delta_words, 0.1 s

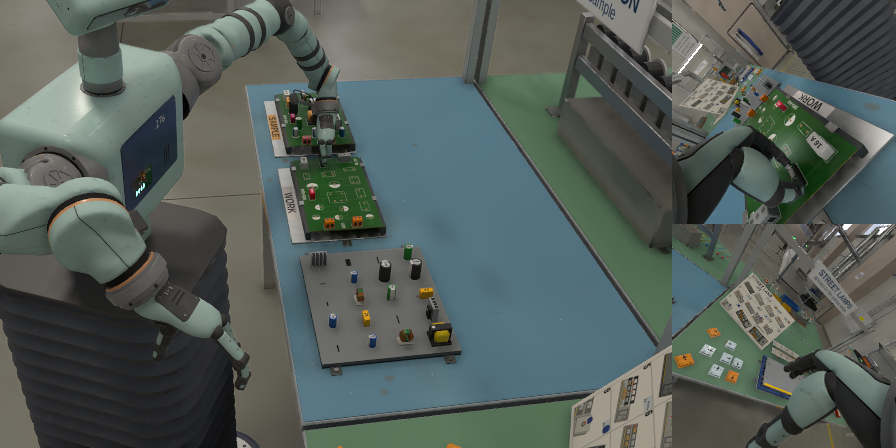R -123 618 562, 0 100 0, 96 0 -27, 81, tips 13 -10 103, 18 89 104, 3 90 105. L 9 1006 1614, 0 100 0, -17 0 98, 13, tips 13 -21 105, 13 -55 105, 6 -37 55. Base. Camera 1040, 2 60 80, 100 -4 0

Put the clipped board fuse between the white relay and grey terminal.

R right 1 L down 1 open 3t500502500i500498500m500500500 B500500500
